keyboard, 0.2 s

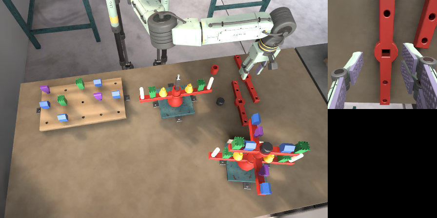R 368 725 545, 0 100 0, -98 0 -21, 54. Camera 776, 2 89 46, 100 -2 0

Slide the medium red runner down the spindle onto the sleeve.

-
